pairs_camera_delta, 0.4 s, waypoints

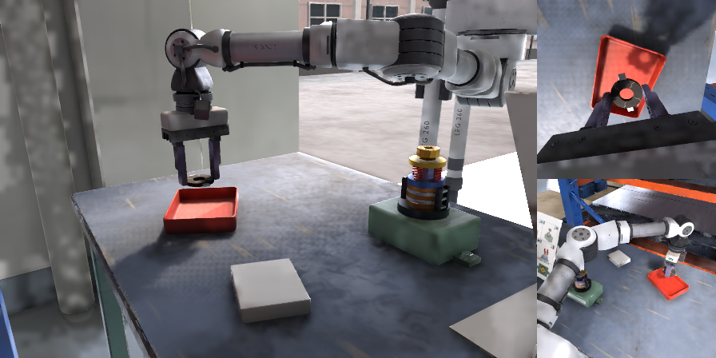R -129 -7 771, 2 95 31, -85 18 -50, 53. Base. Camera 311, -3 -95 -30

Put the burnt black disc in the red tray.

position x=+5 y=+43 z=+21 rotation rx=-0.4 ry=+0.0 rz=+0.3 grip=-5 | base forward=+0 left=+0 turn_left=+0.0
